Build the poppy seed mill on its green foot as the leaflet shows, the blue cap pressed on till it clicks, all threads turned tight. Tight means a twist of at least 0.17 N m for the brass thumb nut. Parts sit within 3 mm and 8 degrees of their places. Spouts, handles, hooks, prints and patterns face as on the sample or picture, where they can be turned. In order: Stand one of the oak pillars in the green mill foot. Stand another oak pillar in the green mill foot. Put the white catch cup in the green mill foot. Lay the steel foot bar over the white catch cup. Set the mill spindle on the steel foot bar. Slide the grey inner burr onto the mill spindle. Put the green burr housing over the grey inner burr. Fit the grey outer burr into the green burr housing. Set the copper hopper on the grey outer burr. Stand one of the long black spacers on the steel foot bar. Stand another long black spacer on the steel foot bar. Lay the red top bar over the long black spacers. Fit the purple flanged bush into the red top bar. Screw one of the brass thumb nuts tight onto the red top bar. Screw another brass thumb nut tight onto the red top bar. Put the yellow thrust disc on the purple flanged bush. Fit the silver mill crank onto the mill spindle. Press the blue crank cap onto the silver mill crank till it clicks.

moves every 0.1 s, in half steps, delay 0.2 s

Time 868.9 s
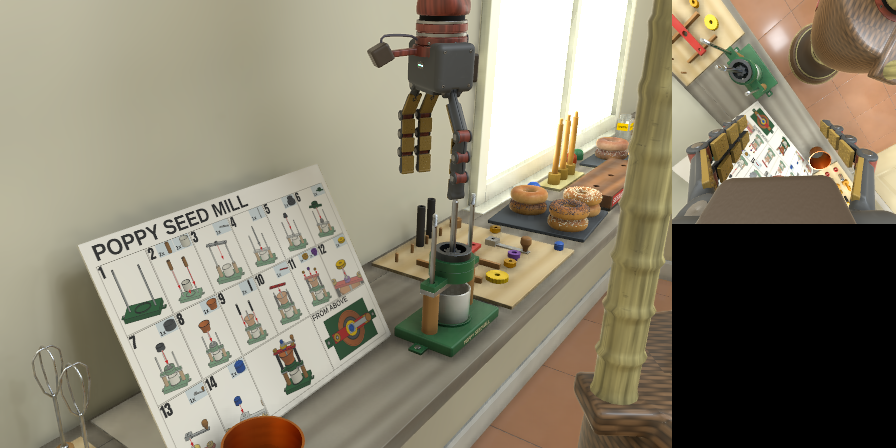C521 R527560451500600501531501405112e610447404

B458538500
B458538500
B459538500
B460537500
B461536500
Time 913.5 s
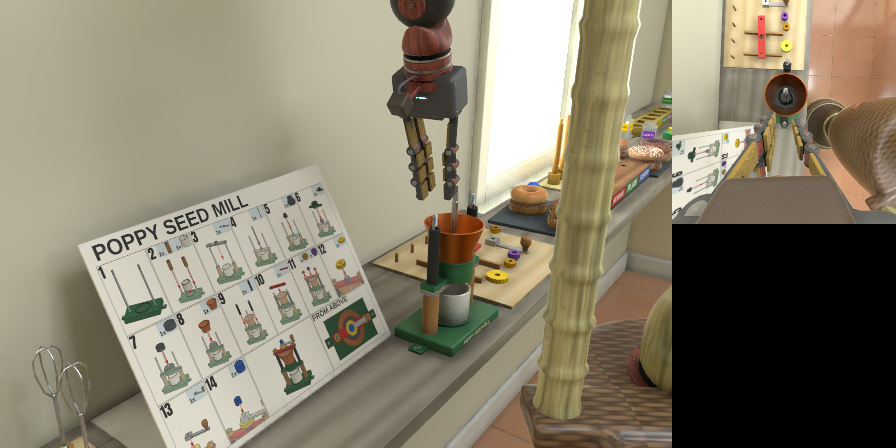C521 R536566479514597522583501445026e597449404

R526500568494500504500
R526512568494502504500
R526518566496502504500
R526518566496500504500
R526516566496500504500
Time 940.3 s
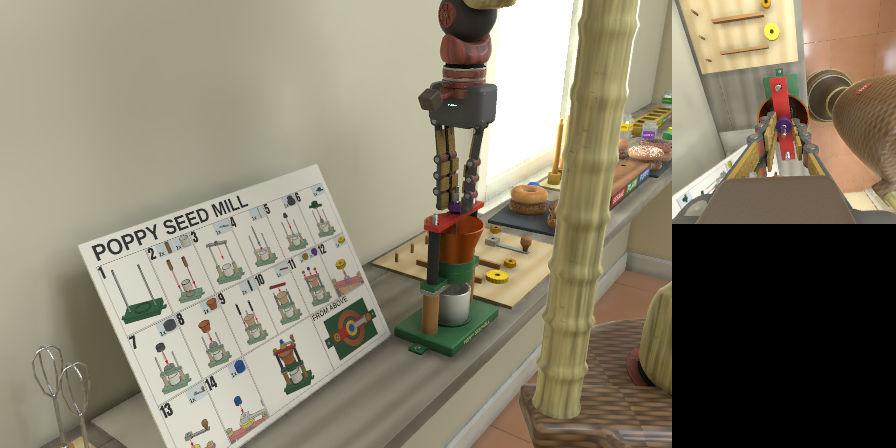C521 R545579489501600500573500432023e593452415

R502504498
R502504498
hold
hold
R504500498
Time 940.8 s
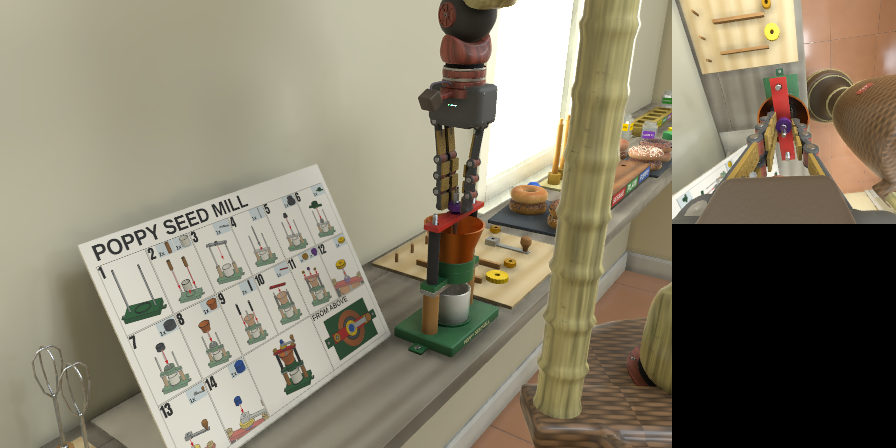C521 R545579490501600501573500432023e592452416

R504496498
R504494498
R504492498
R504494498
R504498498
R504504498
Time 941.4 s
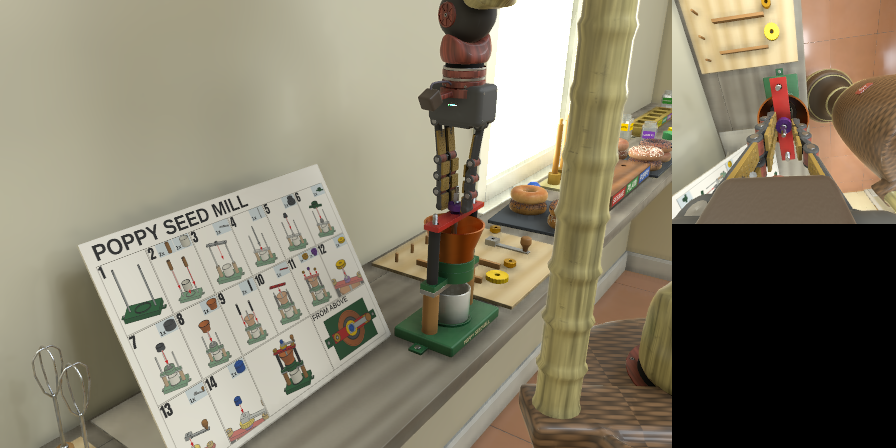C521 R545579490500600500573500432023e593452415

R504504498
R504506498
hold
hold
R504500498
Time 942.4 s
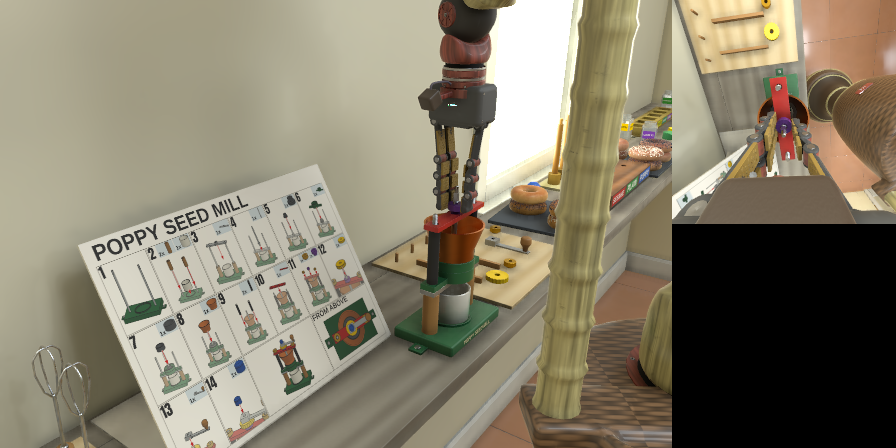C521 R545579490501600500573500432023e592452416

R504504498
R504504498
R504506498
hold
hold
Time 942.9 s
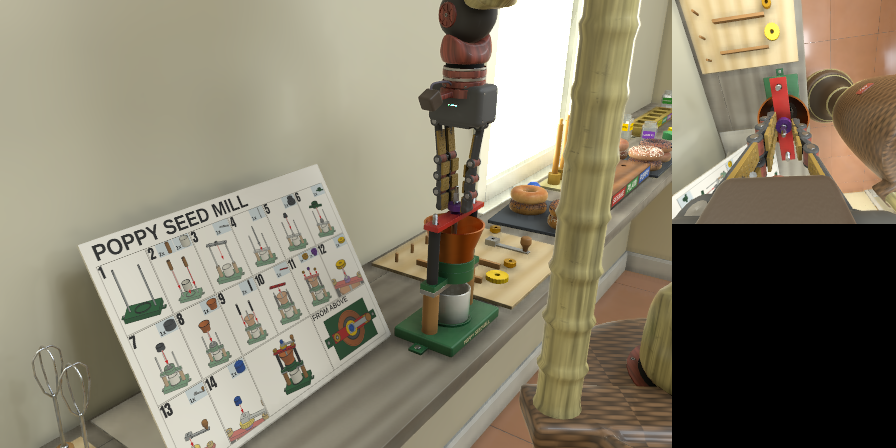C521 R545579490500600501573500432023e592452416

R504500498
R504496498
R504494498
R504492496
R504494496
R504498498
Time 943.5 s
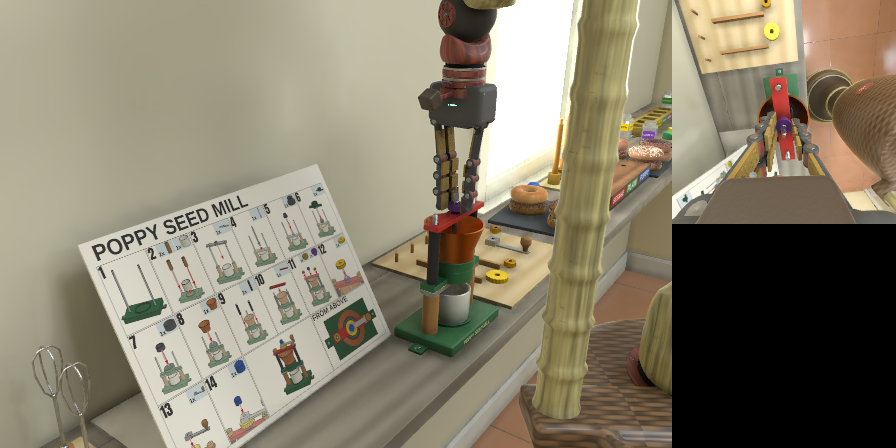C521 R545579490501600500573500432023e592452416

R504504498
R504506498
hold
hold
R504502498
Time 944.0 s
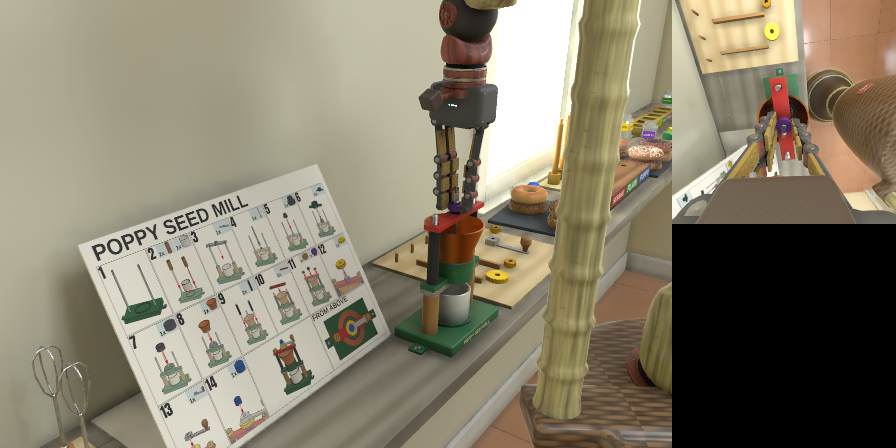C521 R546579489500600501573500432023e592452416

R504496498
R504494498
R504492500
R504494498
R504498498
R504504498
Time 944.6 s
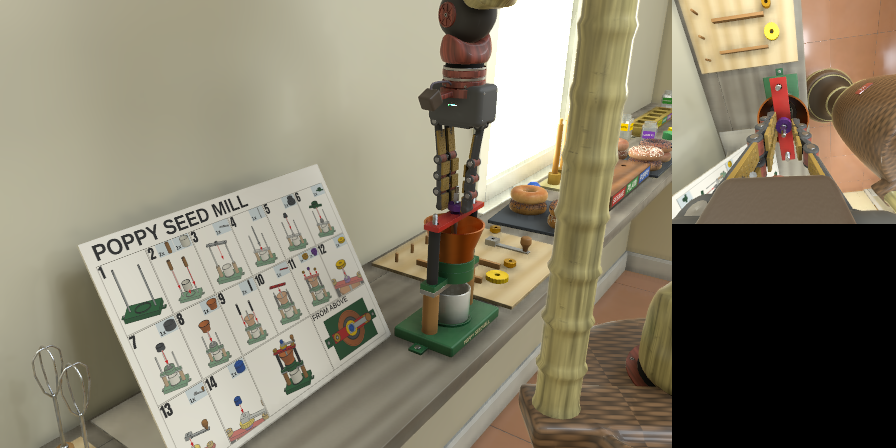C521 R545579490500600500573500432023e592452416

R504504500
R504506500
hold
hold
R504502498
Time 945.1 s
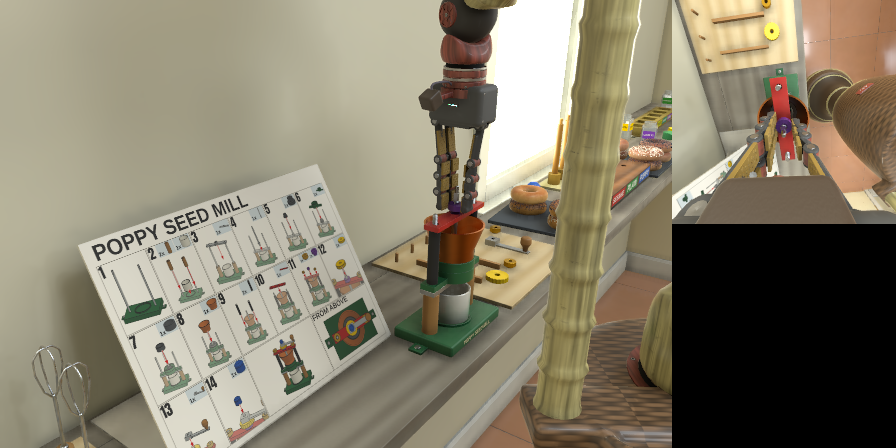C521 R545579490500600500573500432023e592452416

R504496498
R504494498
R504492498
R504494498
R504500498
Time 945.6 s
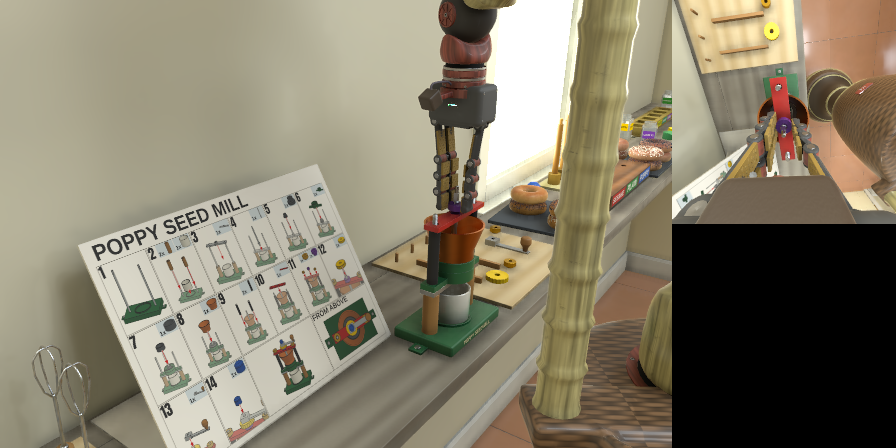C521 R545579490500600500573500432023e592452416

R504504498
R504506498
hold
hold
R504510498
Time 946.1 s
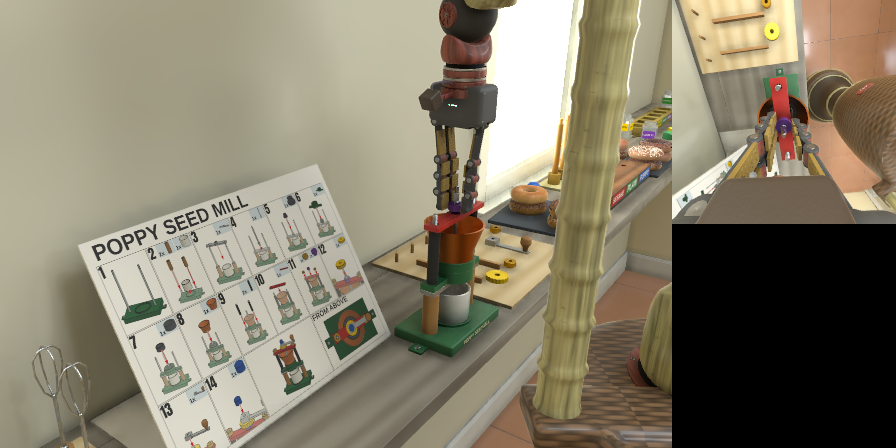C521 R546579489500600500573500432023e592452416

R504514498
R504522498
R504528496
R504534496
R504536496
hold
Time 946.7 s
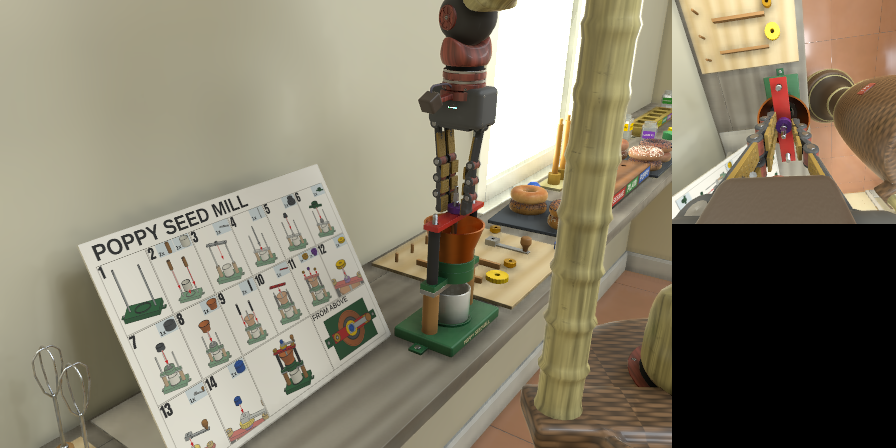C521 R545580490500600501573500432023e592452417

hold
R504524496
R504514496
R502506494
R500500492500500500510
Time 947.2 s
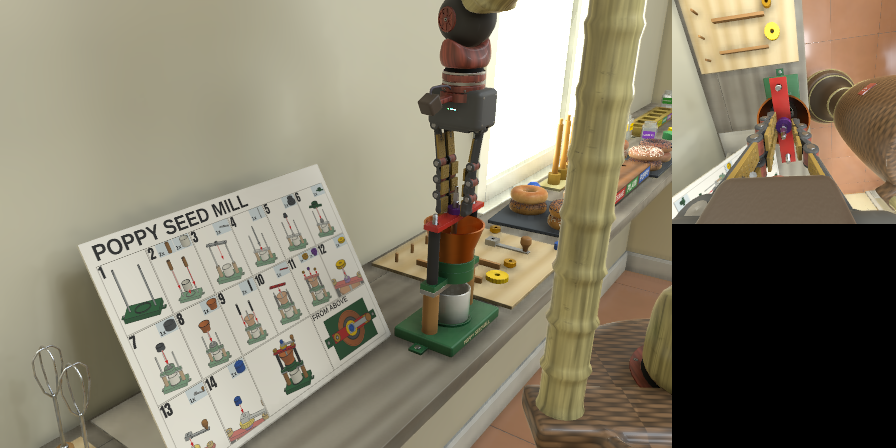C521 R545580490501600501573500432023e591452417

hold
hold
R502498494
hold
hold
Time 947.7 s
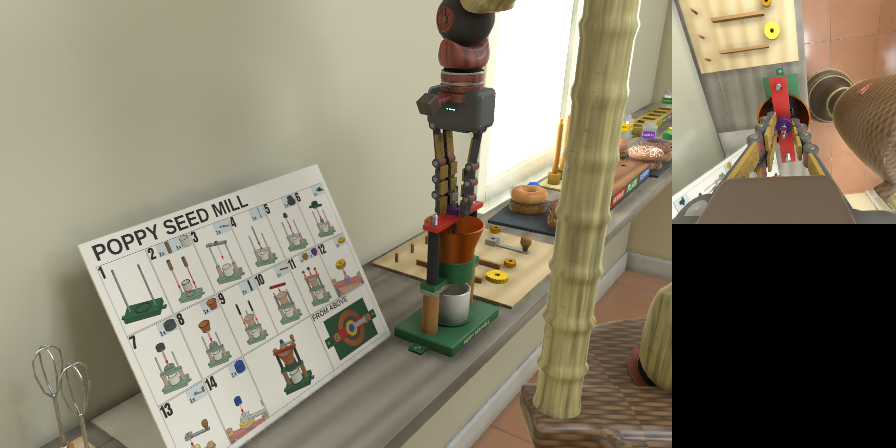C521 R545580489501600501573500432023e592452416

hold
hold
hold
hold
R504496498
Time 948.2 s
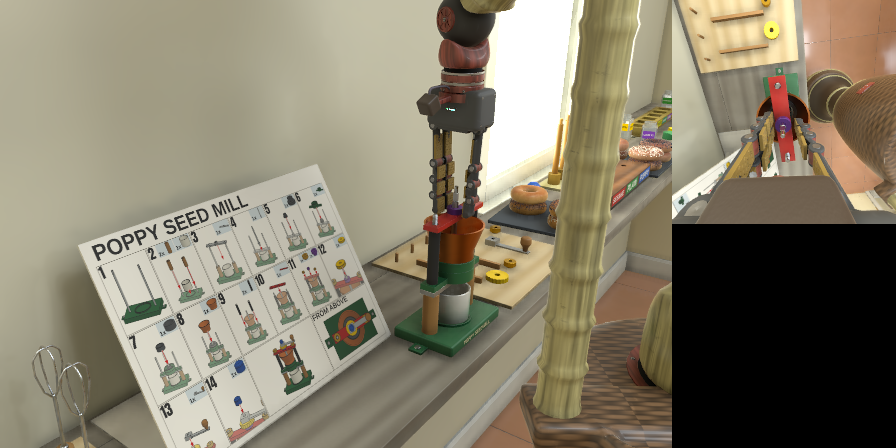C521 R545580489501600501573500432033e592452416

R504482498
R502464498500500500504
R504436504500498500500
R507420512500492500500
R518432537500478500500
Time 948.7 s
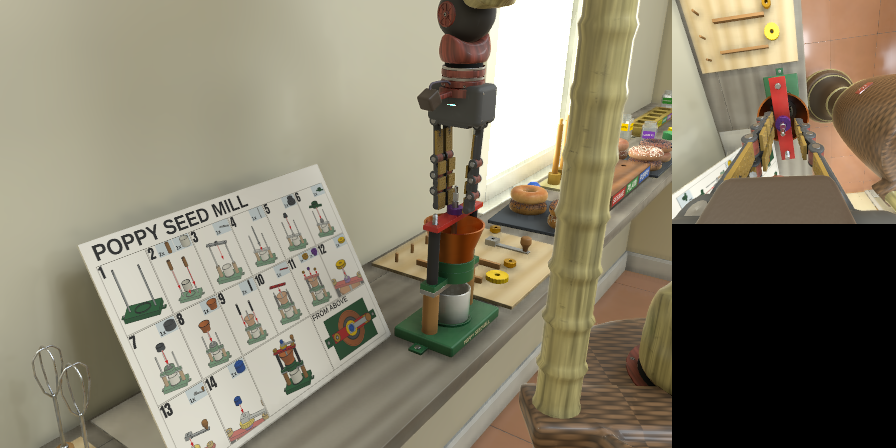C521 R545574489501600501573500432033e594451413

R528464560500462500500
R537508580500452498500
R541536591500446498500
R542552593500444500500
R544554593502442500500
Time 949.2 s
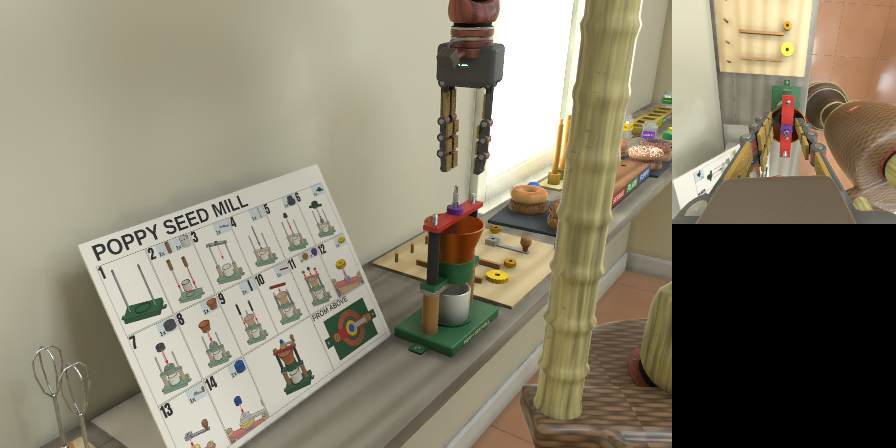C521 R551567503501600501589500454037e592452421

R546554593502442500500
R545554591502442500500
R542554593502444500500
R542554593504444500500
R544554595504442500500
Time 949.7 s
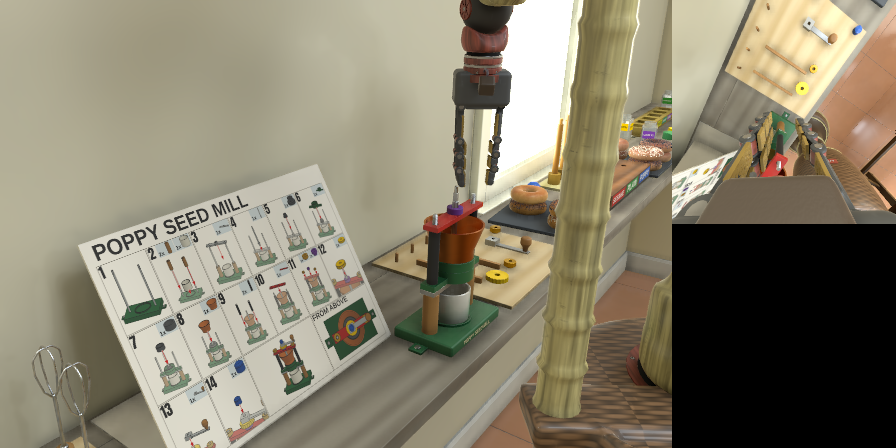C521 R562582527500600500600500503037e589460443

R544554593504442500500
R542554593502442500500
R542554593502444500500
R542556595504444500500
R542554595504442500500
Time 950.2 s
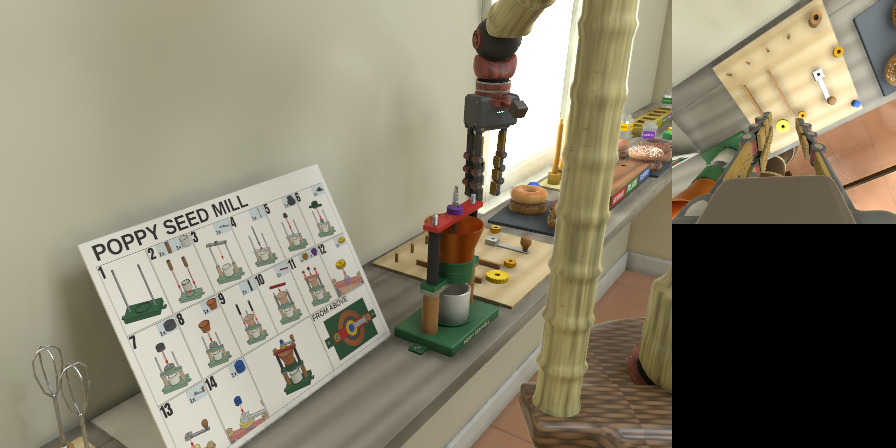C521 R573597554500600500584500555037e590473465

R542554593504442500500
R542554593504442500500
R542556593504444500500
R541554591504446498500
R536554574502454498500
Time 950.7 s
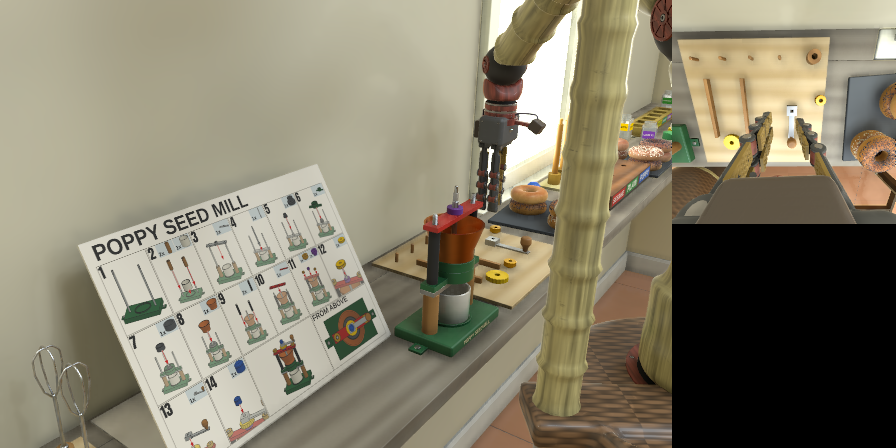C521 R584611578499600500547500588037e594492485

R525548556502466500500
R514528529504480500500
hold
hold
hold
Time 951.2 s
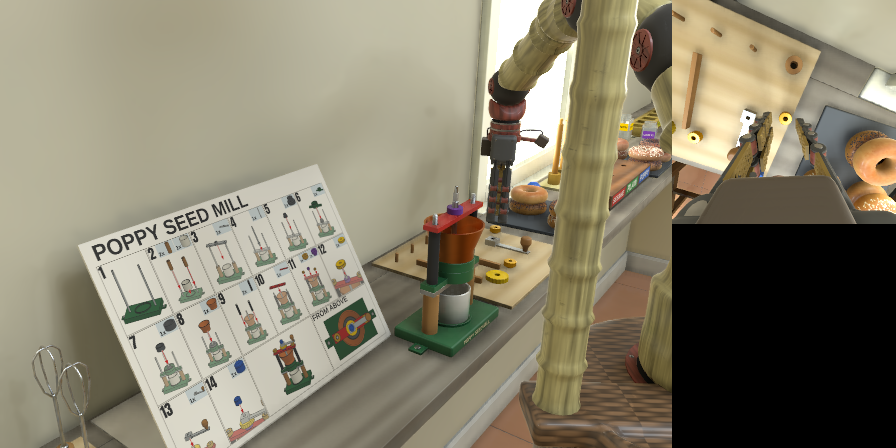C521 R589622591499600501523500597037e596505495

hold
hold
hold
R502498500
hold
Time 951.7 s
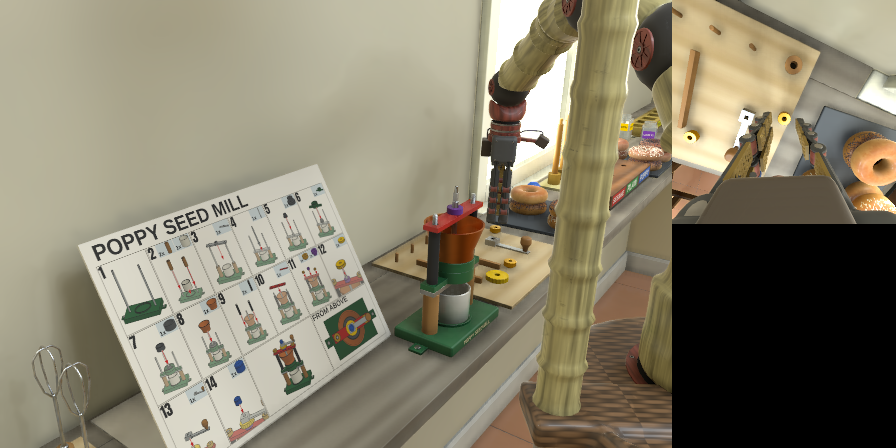C521 R589621591500600502523499597037e596505494

hold
hold
R500504496
R500512496498500500500
R500524498
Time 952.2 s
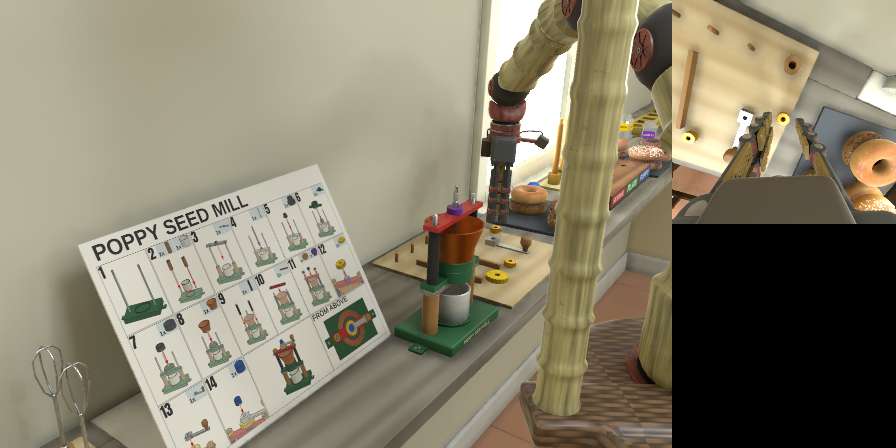C521 R589622591500600502523498597037e596506495

R502530500
R502528498500500500500
R502520496500500500476
R500510496
R500502498
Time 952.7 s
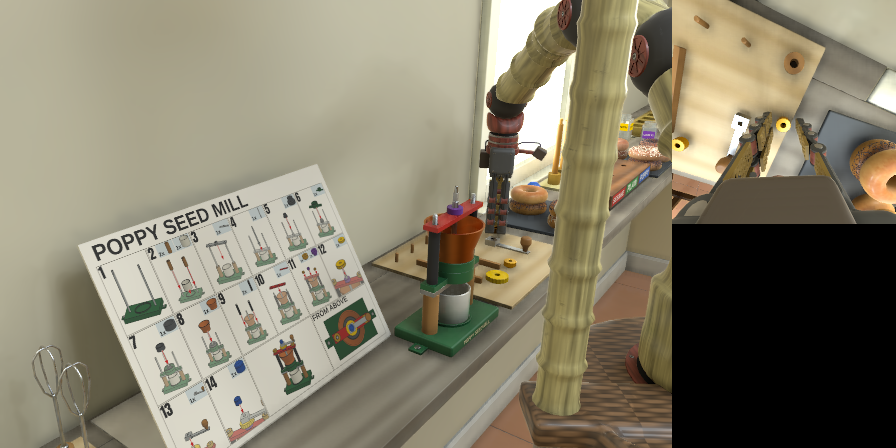C521 R589629591500600500523500597037e596510497

R502498498
hold
hold
hold
hold
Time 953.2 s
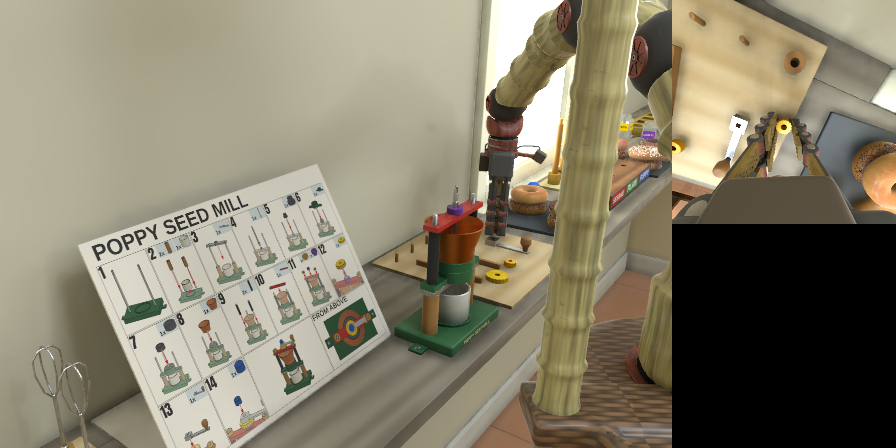C521 R589630591500600500523500597023e596511497

hold
hold
hold
R502496494
hold
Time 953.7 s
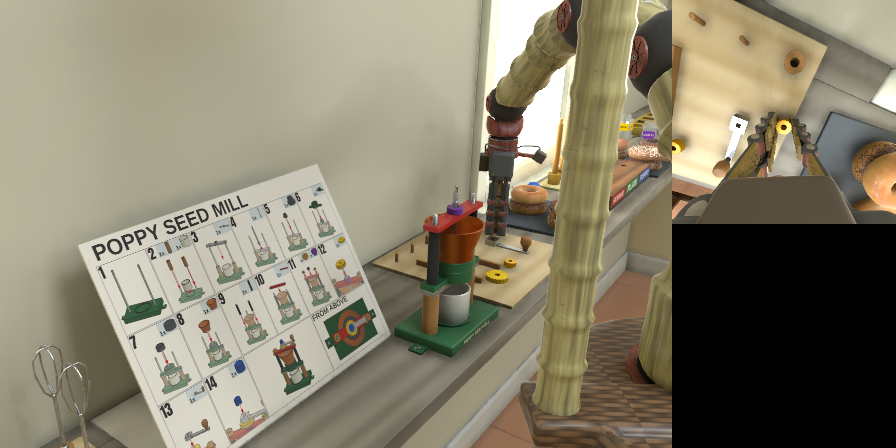C521 R589630591500600500523500597022e596511497

hold
hold
R500486496500498500500
R497476490500496500500
R490456471500484500500
R483444447500470500500
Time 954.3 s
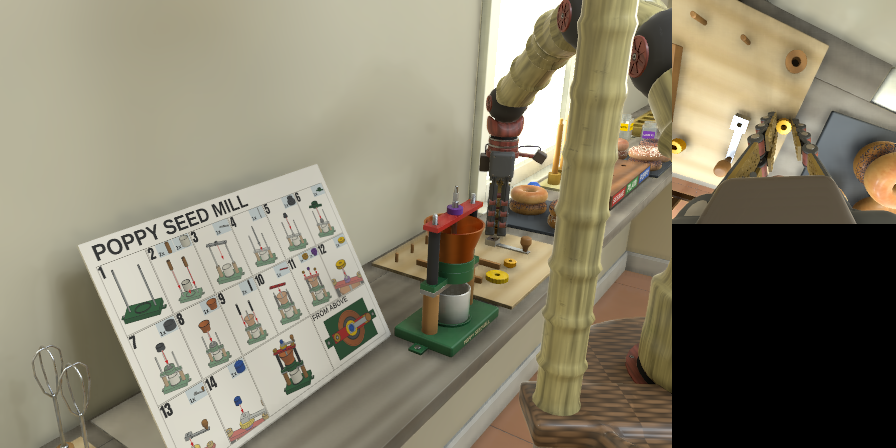C521 R589629590500600500522500598022e596509496

R475432424500454500500
R469430410500444500500
R464430404498440500500
R464430404498440500500
R464432404496440500500
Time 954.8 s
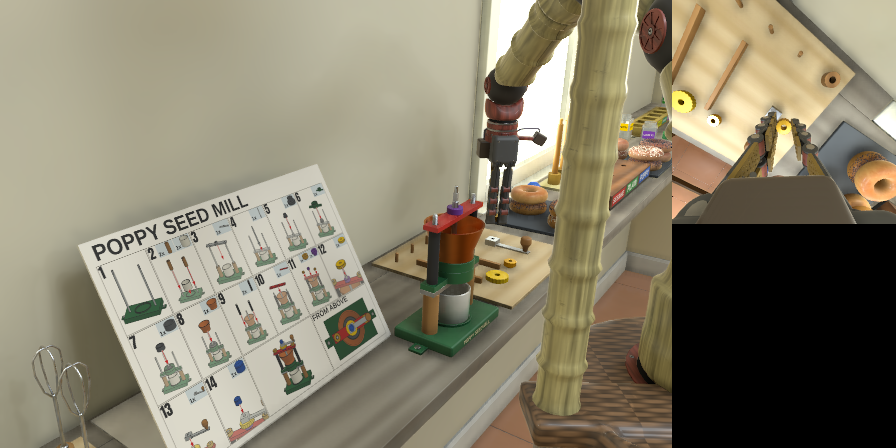C521 R582613572500600502483498598022e593488481

R466432404496440500500
R466430404498440500500
R466430404498438500500
R466430402498438500500
R466430402496440500500
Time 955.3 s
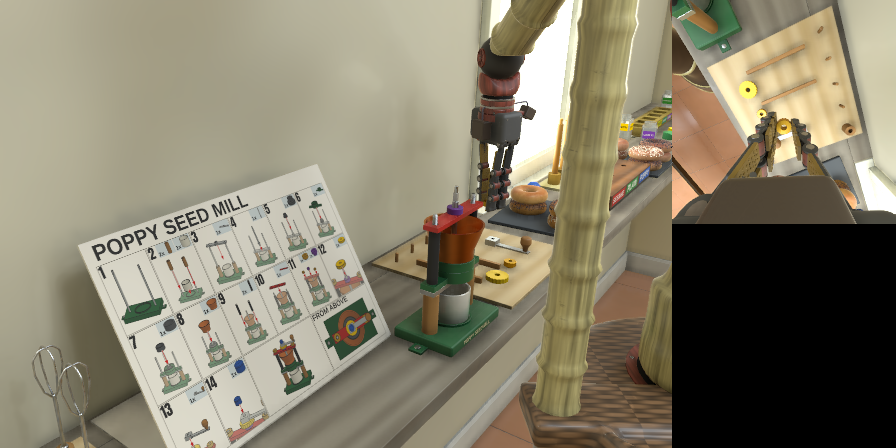C521 R572597548501600502435499576022e590470460

R464430404498440500500
R464430404498440500500
R464432404498438500500
R466432404496438500500
R466432404496440500500
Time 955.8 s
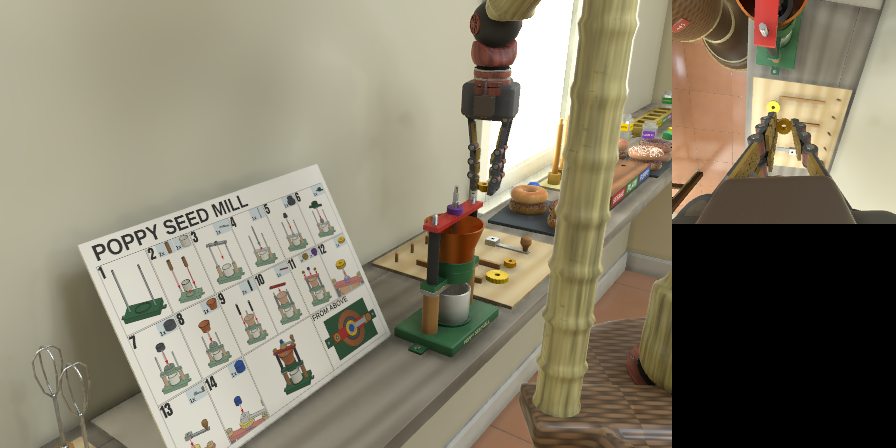C521 R564582526501600502408500538022e591457436

R468436408498442500500
R473452422498450500500
R480472441498462500500
R488488469496480500500
hold
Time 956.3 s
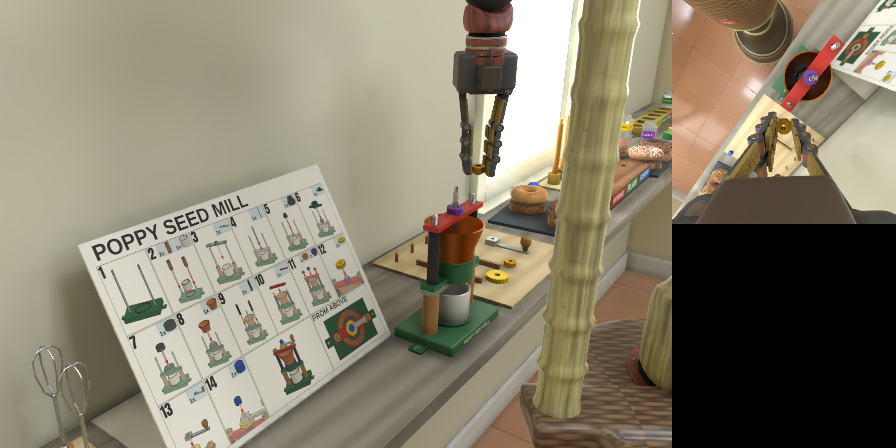C521 R555568503501600502401502488022e595451417

hold
hold
hold
hold
R502506494
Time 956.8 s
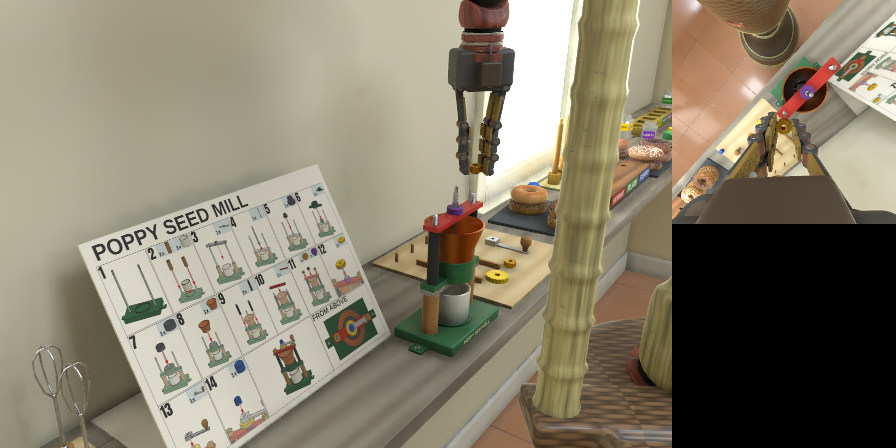C521 R555568502501600500401501485022e594451417

R500516494
R500528494
R500530496
R502524496
R502516496502500502500
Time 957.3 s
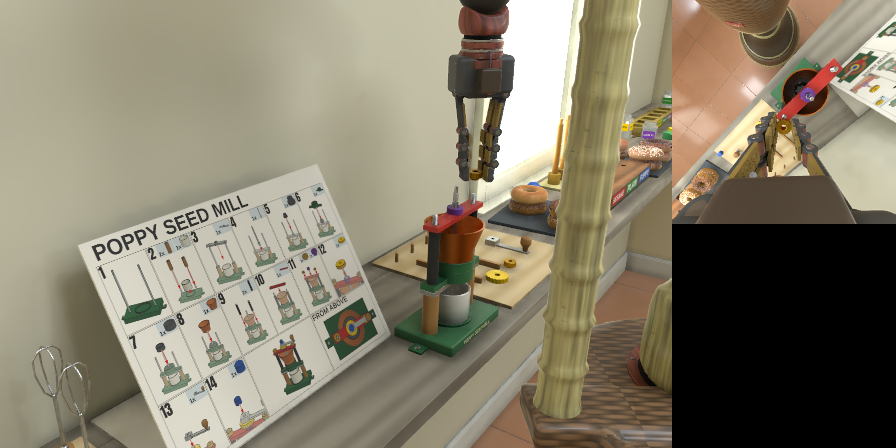C521 R554572501502600500401502485022e593452419

R502512496
R502514496
R502516498
R502516496
R502510496
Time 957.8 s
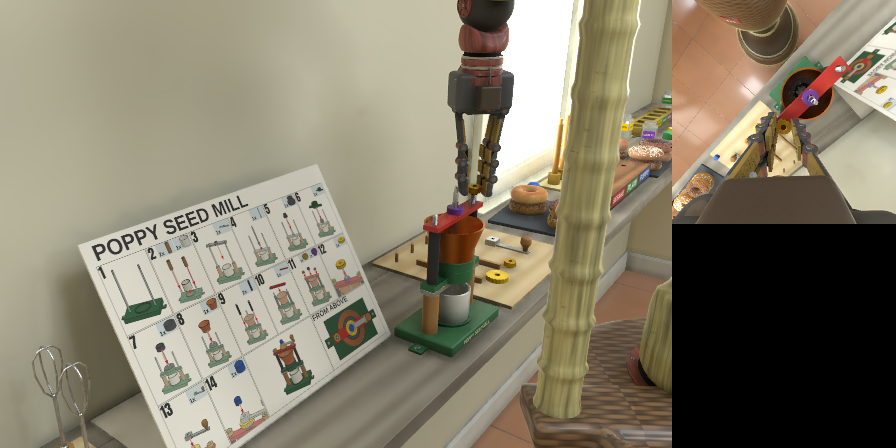C521 R554577501501600501401501485022e593452420

R502502496
hold
hold
R502500496500544500500
R502500496502590500500
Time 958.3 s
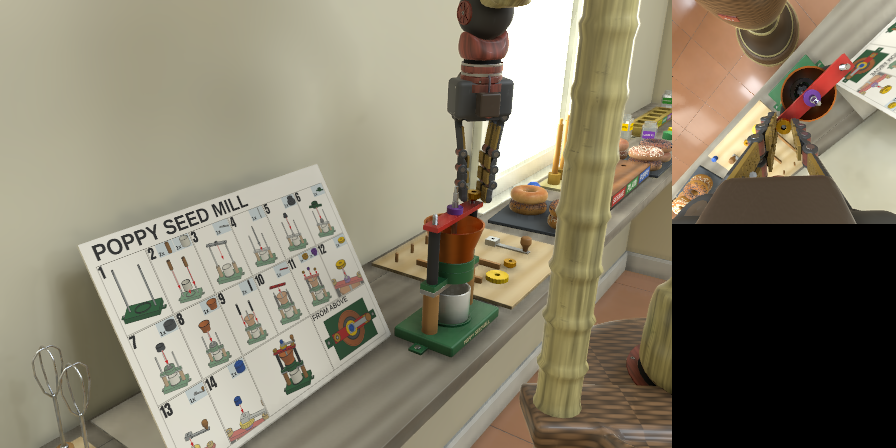C521 R554579501501600501401501485022e592453421

R502500496502616500500
R502500496502618500500
R502500496502620500500
R502500494502620500500
R502500494502618500500
